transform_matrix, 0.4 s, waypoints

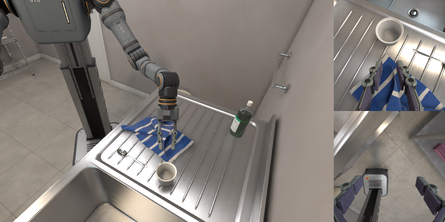R 641 -216 166, 0 0 -100, 0 -100 0, 106. L 672 366 71, 50 -11 -86, -28 -96 -4, 31. Camera 1059 226 601, -71 24 -67, 28 96 5
right matrix: 1.000 0.000 -0.002 0.641 0.000 -1.000 -0.001 -0.216 -0.002 0.001 -1.000 0.166; gripper: 0.106
left matrix: 0.816 -0.284 0.504 0.672 -0.263 -0.958 -0.114 0.366 0.515 -0.040 -0.856 0.071; gripper: 0.031

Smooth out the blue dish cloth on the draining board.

right matrix: 1.000 0.000 -0.001 0.642 0.000 -1.000 0.000 -0.216 -0.001 0.000 -1.000 0.166
left matrix: 0.819 0.122 0.560 0.677 0.088 -0.992 0.086 0.384 0.566 -0.021 -0.824 0.063; gripper: 0.012
